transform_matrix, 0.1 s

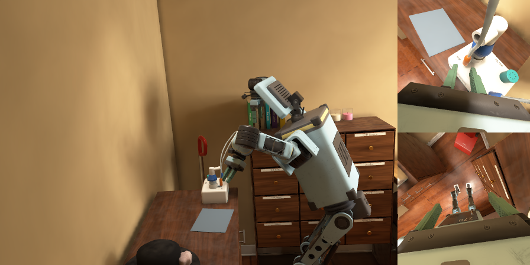R 353 -94 321, 0 0 -100, 0 -100 0, 110. L 401 357 107, 36 61 -71, 86 -51 -1, 29. Base. Camera -300 2012 837, 43 -87 -25, -90 -42 -10
right matrix: 1.000 0.000 0.000 0.353 0.000 -1.000 0.000 -0.094 0.000 0.000 -1.000 0.321; gripper: 0.110
left matrix: 0.366 0.860 0.357 0.401 0.605 -0.511 0.611 0.357 0.707 -0.007 -0.707 0.107; gripper: 0.029
base: 0.000 0.000 0.000

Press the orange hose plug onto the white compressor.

right matrix: 1.000 0.000 0.000 0.353 0.000 -1.000 0.001 -0.094 0.000 -0.001 -1.000 0.321
left matrix: 0.366 0.860 0.357 0.401 0.605 -0.511 0.611 0.357 0.707 -0.008 -0.707 0.107
base: -0.005 -0.006 0.000
